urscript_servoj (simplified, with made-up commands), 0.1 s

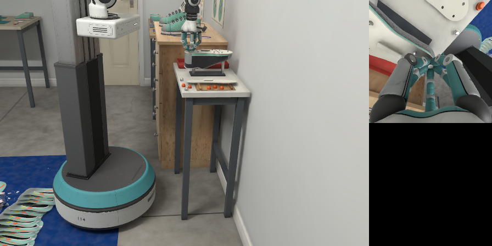R joints -29 25 121 1 33 -154, 454 223 974, 0 0 -100, -100 -3 0, 13, tips 0 -15 145, 13 -4 144, 8 11 145, -9 11 144, -13 -4 145. Torso joints 772. Camera 830 -1531 1379, -20 88 -43, 97 23 3
servoj([-0.4990, 0.4364, 2.1152, 0.0118, 0.5842, -2.6822])
rq_move(234)
set_thumb([0.000, -0.015, 0.145])
set_index([0.013, -0.004, 0.144])
set_middle([0.008, 0.011, 0.145])
set_ring([-0.009, 0.011, 0.144])
set_little([-0.013, -0.004, 0.145])
set_torso([0.772])

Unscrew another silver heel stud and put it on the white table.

servoj([-0.5002, 0.4379, 2.1151, 0.0103, 0.5824, -2.6749])
rq_move(214)
set_thumb([0.000, -0.020, 0.147])
set_index([0.020, -0.006, 0.147])
set_middle([0.012, 0.017, 0.147])
set_ring([-0.012, 0.016, 0.147])
set_little([-0.020, -0.006, 0.147])
